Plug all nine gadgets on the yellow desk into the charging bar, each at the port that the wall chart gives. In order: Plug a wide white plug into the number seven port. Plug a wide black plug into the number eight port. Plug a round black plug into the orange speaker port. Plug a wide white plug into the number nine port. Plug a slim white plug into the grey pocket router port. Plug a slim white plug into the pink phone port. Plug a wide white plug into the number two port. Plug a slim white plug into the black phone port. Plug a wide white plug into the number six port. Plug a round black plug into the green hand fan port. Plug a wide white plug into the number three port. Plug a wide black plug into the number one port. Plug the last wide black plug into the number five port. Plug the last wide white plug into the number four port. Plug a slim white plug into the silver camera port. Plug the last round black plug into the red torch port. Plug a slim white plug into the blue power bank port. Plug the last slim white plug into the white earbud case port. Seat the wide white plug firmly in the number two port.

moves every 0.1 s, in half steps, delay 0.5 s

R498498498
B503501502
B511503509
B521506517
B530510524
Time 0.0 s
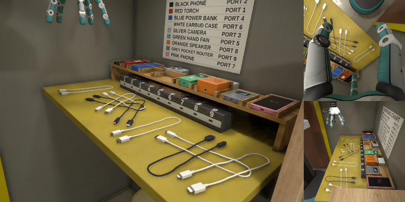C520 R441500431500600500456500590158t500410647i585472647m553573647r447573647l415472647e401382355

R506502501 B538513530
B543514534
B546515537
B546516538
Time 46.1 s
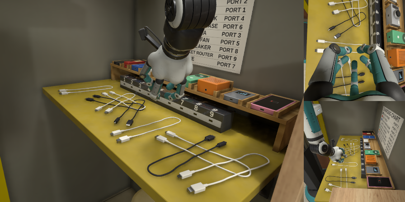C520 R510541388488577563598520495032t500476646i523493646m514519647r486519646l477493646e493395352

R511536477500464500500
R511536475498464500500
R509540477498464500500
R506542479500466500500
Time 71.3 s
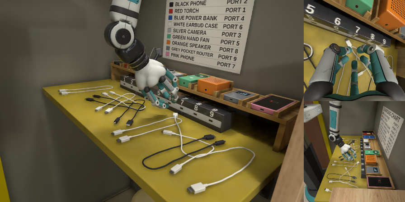C520 R517556413558576528520520404032t500476647i523493646m515520646r486519646l477492646e493408399

R512508503502466500500
R512508503502466498500
R512508503502466498500
R511508505502466500500
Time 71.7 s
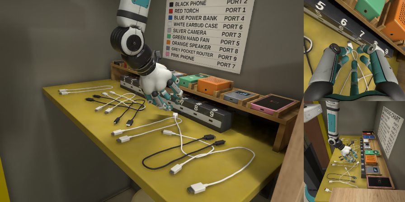C520 R520558414551575542543520412032t500476647i523493646m515520646r486519646l477492646e497410388

R511508505502466500500
R510506503502468500500
R508504503502476500500
R506502501500484500500
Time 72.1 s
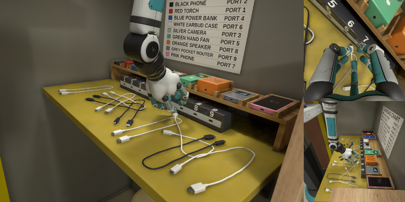C520 R522561416539574555565521427032t500476647i523493646m515520646r486519646l477492646e499413380

hold
hold
hold
R500506504
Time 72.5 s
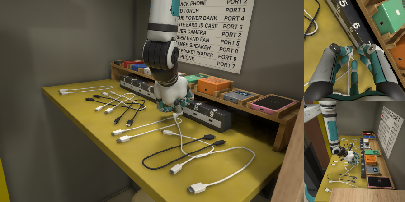C520 R524562417524573564581521445032t500476647i523493646m515520646r486519646l477492646e500415376

R501514508
R501522510500500498500
R501524508
R500520504
